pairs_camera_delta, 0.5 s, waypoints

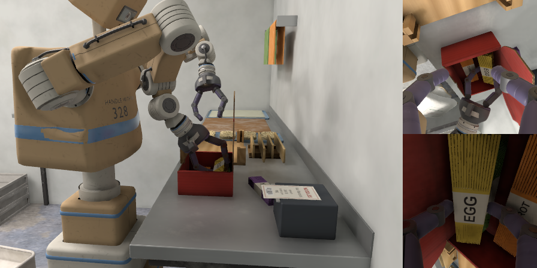R 50 90 967, 64 69 35, -77 61 21, 38, tips 0 -27 146, 0 27 147. L 29 -63 1127, 6 96 -26, 94 -14 -32, 51, tips 0 34 146, 0 -33 146. Base. Camera 343, 0 -98 -21

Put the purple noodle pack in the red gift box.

R: position x=-22 y=-46 z=-29 rotation rx=-0.7 ry=-4.0 rz=+5.2 grip=+7 thumb thumb_x=+0 thumb_y=-4 thumb_z=+0 index index_x=+0 index_y=+3 index_z=+0 | L: position x=+0 y=+0 z=+0 rotation rx=+0.1 ry=+0.0 rz=+0.0 grip=+1 thumb thumb_x=+0 thumb_y=+0 thumb_z=+0 index index_x=+0 index_y=+0 index_z=+0 | base forward=+0 left=+0 turn_left=+0.0
